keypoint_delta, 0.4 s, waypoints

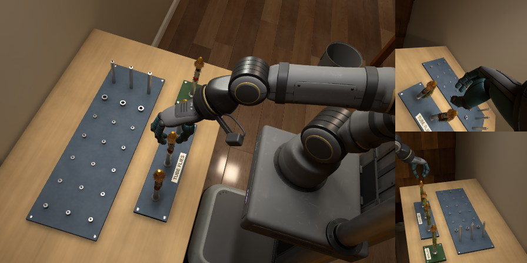R 41 582 347, -2 100 -1, -100 -2 3, 18, tips 13 23 104, 20 54 105, 6 54 105. Base. Camera 802, 14 84 53, 99 -16 0

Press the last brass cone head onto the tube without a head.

R532526629501500492494499510t500500500i500501500m500501500 B500500500
